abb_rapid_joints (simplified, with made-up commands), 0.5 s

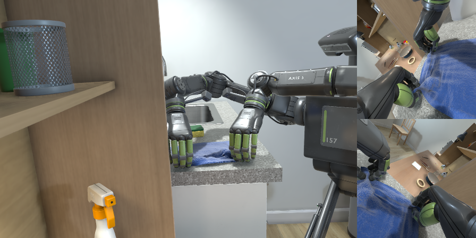R joints -56 133 58 69 136 -61 -40, 580 -285 13, 2 1 -100, 64 77 2, 3, tips 16 42 120, 21 61 124, 4 61 124, -12 59 122, -27 61 109. L joints 119 -17 -95 71 81 -89 94, 459 -185 14, 5 0 -100, -99 -13 -5, 4, tips 16 -41 122, 21 -59 124, 4 -60 124, -12 -58 122, -28 -60 109. Torso joints 220. Camera 1102 218 299, -69 -69 -22, -69 72 -6
T_ROB_R: MoveAbsJ [-56.1,132.9,57.7,69.2,136.1,-61.3,-39.9], v10, fine, tool0;
T_ROB_R: g_MoveTo 3.3;
T_ROB_R: Set_thumb [16.2,42.5,120.4];
T_ROB_R: Set_index [21.2,60.5,124.0];
T_ROB_R: Set_middle [4.1,61.0,123.6];
T_ROB_R: Set_ring [-12.4,59.1,121.8];
T_ROB_R: Set_little [-27.2,61.1,109.2];
T_ROB_L: MoveAbsJ [118.7,-16.6,-95.2,70.9,80.6,-88.9,94.4], v10, fine, tool0;
T_ROB_L: g_MoveTo 3.6;
T_ROB_L: Set_thumb [16.3,-41.1,121.5];
T_ROB_L: Set_index [20.8,-59.3,124.3];
T_ROB_L: Set_middle [4.1,-60.1,123.8];
T_ROB_L: Set_ring [-12.4,-58.2,121.8];
T_ROB_L: Set_little [-28.1,-59.7,109.1];
Set_torso [220.0];

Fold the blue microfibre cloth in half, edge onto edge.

T_ROB_R: MoveAbsJ [-56.2,132.1,57.4,69.6,135.9,-61.5,-40.3], v20, fine, tool0;
T_ROB_R: g_MoveTo 0.0;
T_ROB_R: Set_thumb [17.0,48.7,119.0];
T_ROB_R: Set_index [20.7,52.6,122.6];
T_ROB_R: Set_middle [4.1,57.1,123.3];
T_ROB_R: Set_ring [-12.4,56.5,121.8];
T_ROB_R: Set_little [-27.3,58.5,109.2];
T_ROB_L: MoveAbsJ [118.4,-17.5,-95.3,69.8,80.7,-88.8,93.9], v10, fine, tool0;
T_ROB_L: g_MoveTo 0.0;
T_ROB_L: Set_thumb [16.3,-49.3,118.7];
T_ROB_L: Set_index [20.8,-52.3,122.3];
T_ROB_L: Set_middle [4.1,-57.3,123.1];
T_ROB_L: Set_ring [-12.4,-55.5,121.8];
T_ROB_L: Set_little [-27.1,-57.4,109.1];
